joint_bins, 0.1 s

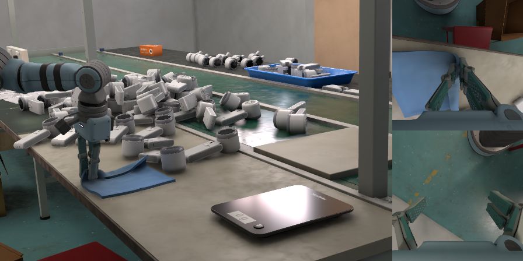R joints 31 24 84 23 -115 -3, 429 -355 910, 0 0 -100, 0 100 0, 120. L joints 4 31 85 23 -101 52, 275 421 778, -20 14 -97, -79 56 25, 6. Torso joints 407. Camera 908 -738 1163, -30 93 -23, 95 29 -6

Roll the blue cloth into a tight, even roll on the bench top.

128 128 128 128 128 128 255 141 116 112 103 119 121 15 128
